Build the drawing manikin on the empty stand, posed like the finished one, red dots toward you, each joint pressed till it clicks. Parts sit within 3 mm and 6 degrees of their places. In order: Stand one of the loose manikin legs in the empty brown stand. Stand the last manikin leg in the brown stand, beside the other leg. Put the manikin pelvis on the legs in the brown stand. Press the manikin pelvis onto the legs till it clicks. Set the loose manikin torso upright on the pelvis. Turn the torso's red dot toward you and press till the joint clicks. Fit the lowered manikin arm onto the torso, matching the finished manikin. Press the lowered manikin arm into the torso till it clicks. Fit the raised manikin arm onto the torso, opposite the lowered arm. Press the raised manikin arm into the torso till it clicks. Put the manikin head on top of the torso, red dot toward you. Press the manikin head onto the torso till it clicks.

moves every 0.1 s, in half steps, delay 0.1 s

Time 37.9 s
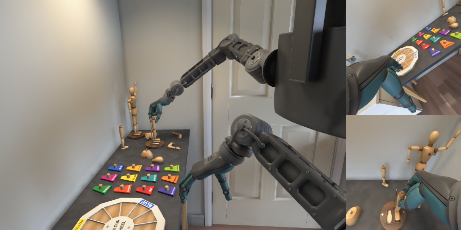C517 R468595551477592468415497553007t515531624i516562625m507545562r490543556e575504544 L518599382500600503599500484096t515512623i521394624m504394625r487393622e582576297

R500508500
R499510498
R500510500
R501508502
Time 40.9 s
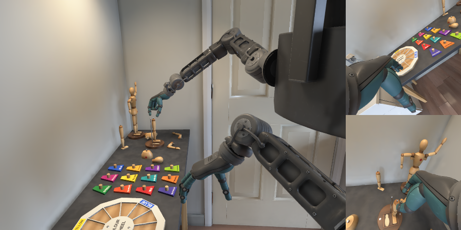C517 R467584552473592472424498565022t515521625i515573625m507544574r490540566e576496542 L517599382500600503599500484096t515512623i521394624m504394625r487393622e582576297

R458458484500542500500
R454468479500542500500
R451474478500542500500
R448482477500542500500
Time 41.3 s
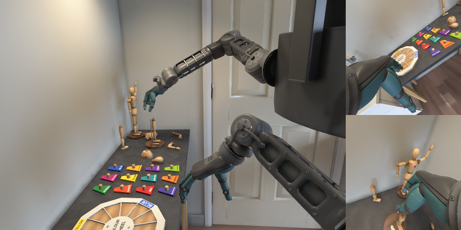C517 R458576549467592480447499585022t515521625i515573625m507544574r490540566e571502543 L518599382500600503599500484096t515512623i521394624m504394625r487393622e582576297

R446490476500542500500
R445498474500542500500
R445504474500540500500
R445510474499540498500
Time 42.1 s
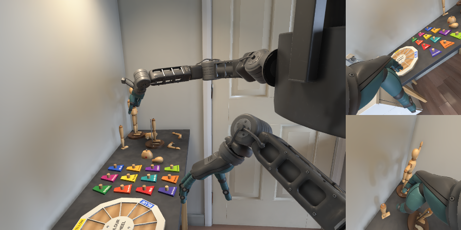C517 R436578540462592500502501600022t515521625i515573625m507544574r490540566e541537533 L518599382500600503599500484096t515512623i521394624m504394625r487393622e582576297

R462544480501540497500
R469548486502534499500e439532440
R477548490502524499500e454516453
R485536499500514500500e475502473
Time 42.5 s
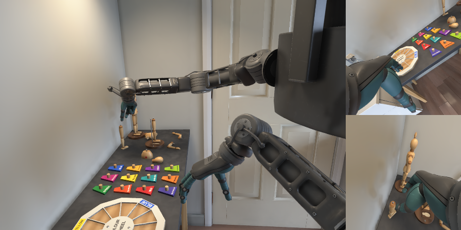C517 R429588536464593509528501596022t515521625i515573625m507544574r490540566e528545520 L517599381500600503599500484096t515512623i521394624m504394625r487393622e582576297

R494518500500506500500
hold
hold
hold
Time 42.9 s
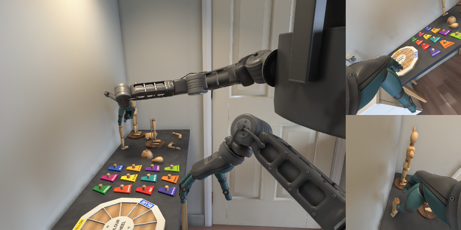C517 R428591536465593511532501595022t515521625i515573625m507544574r490540566e526545519 L518599382500600503599500484096t515512623i521394624m504394625r487393622e582576297

R494512502
R491526504
R490532502
R490532502
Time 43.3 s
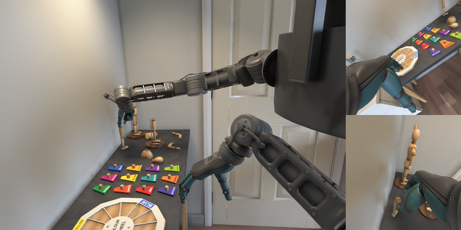C517 R426595537465593511532501595022t515521625i515573625m507544574r490540566e525546517 L518599382500600503599500484096t515512623i521394624m504394625r487393622e582576297

R490532502
R490530502e491500488
R494518500e493494494
hold
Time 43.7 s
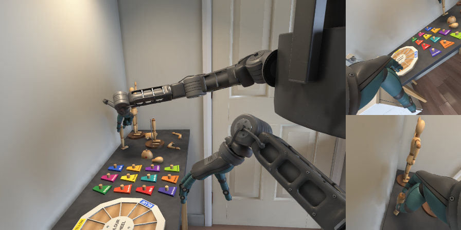C517 R424601537465593511532501595022t515521625i515573625m507544574r490540566e523547514 L518599381500600503599500484096t515512623i521394624m504394625r487393622e582576297

hold
hold
R500500500t500507500i500495500
hold
Rt500507500i500495500
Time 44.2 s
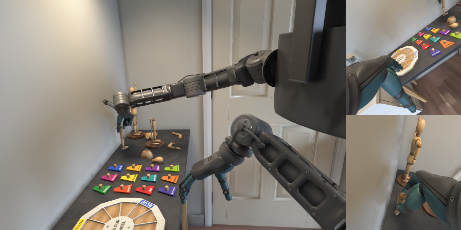C517 R424601537465593511532501595018t515524625i515571625m507544574r490540566e523547514 L518599382500600503599500484096t515512623i521394624m504394625r487393622e582576297

Rt500506500i500495500
Rt500505500i500495500
Rt500505500i500495500
Rt500506500i500495500
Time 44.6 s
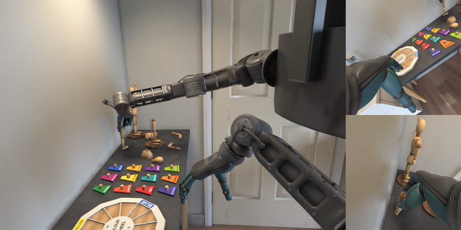C517 R424601537465593511532501595008t515531625i515565626m507544574r490540566e523547514 L518599382500600503599500484096t515512623i521394624m504394625r487393622e582576297

Rt500503499i500497499
Rt500507497i501493498m500500498r500500499
Rt501511496i502489497m500500497r500500497
Rt501512496i502489497
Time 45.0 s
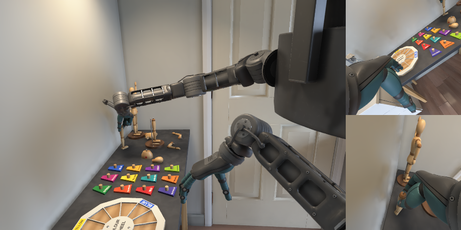C517 R424601537465593511532501595006t515532624i515563625m507544573r490540565e523547514 L518599382500600503599500484096t515512623i521394624m504394625r487393622e582576297

R500490500t501512497i502489497m500500497r500500497
R500480500498498501500m500500497r500500497
R500474500m500500497
R500476500m500500497r500500497
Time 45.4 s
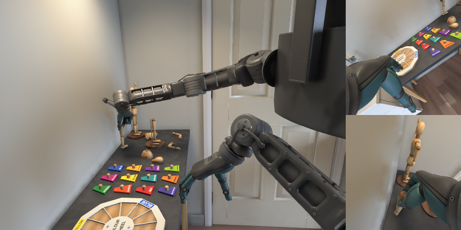C517 R424597537464593510531502595006t515533624i516563626m507544569r490540561e524545516 L518599382500600503599500484096t515512623i521394624m504394625r487393622e582576297

hold
R500494500i501488496m500500497r500501497
hold
Rm500500497r500501498
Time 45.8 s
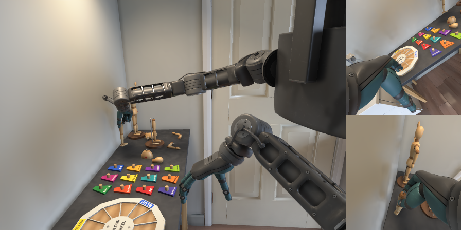C517 R424596537464593510531502595006t515533625i515563625m507544566r490541558e524545516 L518599382500600503599500484096t515512623i521394624m504394625r487393622e582576297

R502498499499502498500
R511484496499506498500
R524470489500514500500i502489497m500501498r500501499
R545472483502526499500
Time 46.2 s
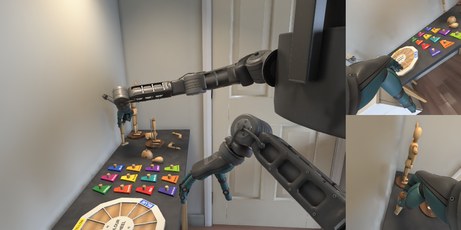C517 R427593536465593511535502594006t515533625i515563625m507544564r490542556e524544517 L518599382500600503599500484096t515512623i521394624m504394625r487393622e582576297

R562484479502534499500e514486520
R571492479502540499500e517484521
R575492484500542500500e515482522
R575496489499542498500
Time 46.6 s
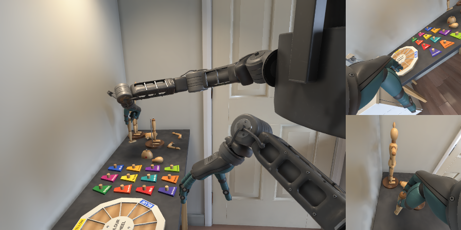C517 R441590533470593520559501581006t515533625i516563625m507545562r490543556e528541521 L518599382500600503599500484096t515512623i521394624m504394625r487393622e582576297

R575496495499540498500
R573498500499540498500e517480521
R570496504501540497500e513452523
R566496511501542497500e510440522
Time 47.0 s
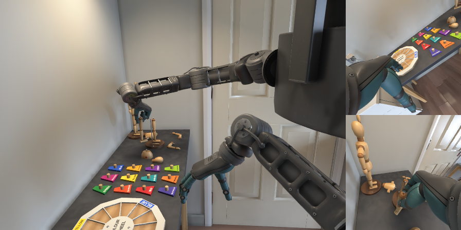C517 R456590532477593528579501562006t515533625i516563625m507545562r490543556e531536526 L518599382500600503599500484096t515512623i521394624m504394625r487393622e582576297

R561500520499542498500e513452518
R550504530499542498500e506468511
R532510535499540498500e498482501
R512520532499532498500e486498490
